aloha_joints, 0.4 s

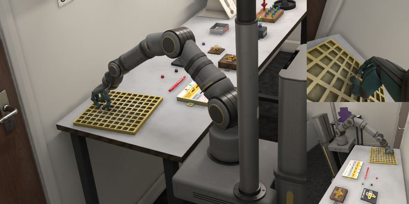R joints 24 47 14 79 -8 18 -6, 638 -116 865, 0 0 -100, 100 -9 0, 8, tips 14 25 91, 15 54 91, 5 37 62. Torso joints 527. Base. Camera -466 1201 1844, 48 -72 -50, -86 -49 -11
[0.418, 0.824, 0.246, 1.374, -0.137, 0.323, -0.103, 0.10, 0.014, 0.025, 0.091, 0.015, 0.054, 0.091, 0.005, 0.037, 0.062, 0.527, 0.000, 0.000, 0.000]

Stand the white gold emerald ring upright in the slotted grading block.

[0.416, 0.828, 0.244, 1.375, -0.138, 0.316, -0.102, 0.09, 0.014, 0.026, 0.091, 0.015, 0.053, 0.091, 0.005, 0.037, 0.062, 0.527, 0.000, 0.000, 0.000]
